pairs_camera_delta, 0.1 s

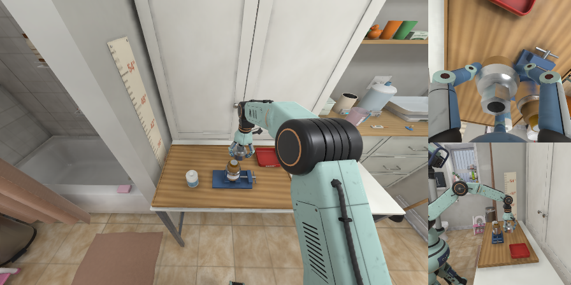R 140 50 754, 0 73 69, -17 68 -72, 68, tips 0 -43 146, 32 20 145, -39 23 146. Base. Camera 1533, 0 -73 -69

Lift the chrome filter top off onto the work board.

position x=+4 y=+27 z=+38 rotation rx=+0.5 ry=+0.7 rz=+0.7 grip=-15 thumb thumb_x=+0 thumb_y=+30 thumb_z=-9 index index_x=-25 index_y=-15 index_z=-10 middle middle_x=+32 middle_y=-29 middle_z=-15
